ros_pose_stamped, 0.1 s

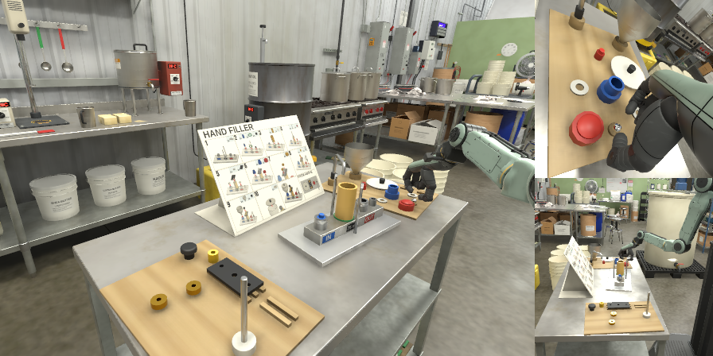R 504 -356 35, 0 0 -100, 86 -51 0, 22, tips 23 27 129, 22 85 130, 8 52 89, -13 48 80. Base. Camera 121 613 437, 71 -60 -36, -64 -77 3
pose: {position: {x: 0.5037, y: -0.3563, z: 0.0352}, orientation: {x: 0.868, y: 0.497, z: 0.002, w: 0.000}}
gripper: {position: 0.0222}
thumb: {thumb_x: 0.0226, thumb_y: 0.0275, thumb_z: 0.1288}
index: {index_x: 0.0224, index_y: 0.0853, index_z: 0.1300}
middle: {middle_x: 0.0081, middle_y: 0.0522, middle_z: 0.0895}
ring: {ring_x: -0.0134, ring_y: 0.0483, ring_z: 0.0798}
base: {forward: 0.0000, left: 0.0000, turn_left: 0.000}

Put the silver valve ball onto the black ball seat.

pose: {position: {x: 0.5048, y: -0.3570, z: 0.0221}, orientation: {x: 0.866, y: 0.500, z: -0.003, w: 0.000}}
gripper: {position: 0.0154}
thumb: {thumb_x: 0.0226, thumb_y: 0.0325, thumb_z: 0.1288}
index: {index_x: 0.0234, index_y: 0.0803, index_z: 0.1300}
middle: {middle_x: 0.0073, middle_y: 0.0522, middle_z: 0.0896}
ring: {ring_x: -0.0134, ring_y: 0.0483, ring_z: 0.0797}
